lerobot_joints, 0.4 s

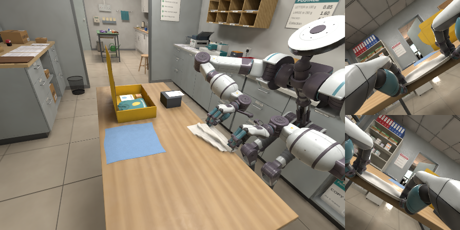R joints 127 43 -120 143 -9 -97 110, 634 -74 13, 66 3 -75, 75 3 66, 0, tips 20 53 151, 27 69 154, 6 66 153. L joints 94 55 -86 144 -17 -87 88, 640 115 12, 67 -1 -74, -74 2 -67, 1, tips 22 -48 155, 30 -69 156, 5 -70 156. Torso joints 295. Base. Camera 1178 534 525, -37 -77 -52, -92 39 7
{"right_j1.pos": 127.0, "right_j2.pos": 43.1, "right_j3.pos": -120.3, "right_j4.pos": 143.1, "right_j5.pos": -8.8, "right_j6.pos": -96.9, "right_j7.pos": 110.2, "right_grip.pos": 0, "right_thumb_x.pos": 19.9, "right_thumb_y.pos": 53.1, "right_thumb_z.pos": 150.6, "right_index_x.pos": 26.8, "right_index_y.pos": 68.7, "right_index_z.pos": 153.6, "right_middle_x.pos": 6.2, "right_middle_y.pos": 65.9, "right_middle_z.pos": 152.8, "left_j1.pos": 94.4, "left_j2.pos": 54.9, "left_j3.pos": -86.2, "left_j4.pos": 143.7, "left_j5.pos": -17.0, "left_j6.pos": -86.6, "left_j7.pos": 87.7, "left_grip.pos": 1, "left_thumb_x.pos": 21.7, "left_thumb_y.pos": -48.1, "left_thumb_z.pos": 154.6, "left_index_x.pos": 30.4, "left_index_y.pos": -68.7, "left_index_z.pos": 155.6, "left_middle_x.pos": 5.3, "left_middle_y.pos": -70.5, "left_middle_z.pos": 155.9, "t1.pos": 294.7, "forward.pos": 0.0, "left.pos": 0.0, "turn_left.pos": 0.0}

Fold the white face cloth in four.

{"right_j1.pos": 127.1, "right_j2.pos": 43.1, "right_j3.pos": -120.2, "right_j4.pos": 143.0, "right_j5.pos": -8.7, "right_j6.pos": -96.8, "right_j7.pos": 110.2, "right_grip.pos": 0, "right_thumb_x.pos": 25.5, "right_thumb_y.pos": 82.3, "right_thumb_z.pos": 136.5, "right_index_x.pos": 29.1, "right_index_y.pos": 46.1, "right_index_z.pos": 143.4, "right_middle_x.pos": 6.8, "right_middle_y.pos": 56.2, "right_middle_z.pos": 148.7, "left_j1.pos": 94.3, "left_j2.pos": 54.9, "left_j3.pos": -86.2, "left_j4.pos": 143.5, "left_j5.pos": -16.8, "left_j6.pos": -86.5, "left_j7.pos": 87.8, "left_grip.pos": 0, "left_thumb_x.pos": 21.6, "left_thumb_y.pos": -58.1, "left_thumb_z.pos": 151.9, "left_index_x.pos": 29.2, "left_index_y.pos": -59.9, "left_index_z.pos": 153.6, "left_middle_x.pos": 6.3, "left_middle_y.pos": -63.8, "left_middle_z.pos": 153.8, "t1.pos": 294.6, "forward.pos": 0.0, "left.pos": 0.0, "turn_left.pos": 0.0}
